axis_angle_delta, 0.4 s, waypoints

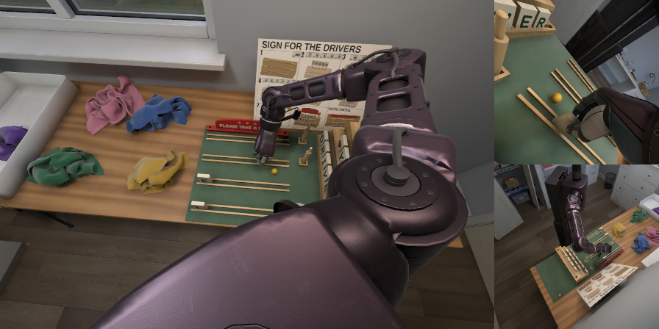R 346 -256 63, 15 8 -99, -79 60 -7, 8, tips 13 30 104, 18 51 104, 3 51 103, -8 34 55, -18 33 50. Base. Head -32 64. Camera 103 -36 655, 37 -23 -90, -53 -85 0

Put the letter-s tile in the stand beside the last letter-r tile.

position: -0.5 1.1 2.8; rotation: 0.51 0.12 -0.85 7.7; gripper: 0.0; thumb: 0.0 0.8 -0.2; index: 0.0 -0.4 -0.1; middle: 0.0 -0.3 -0.2; little: 0.0 0.0 -0.1
base: 0.0 0.0 0.0
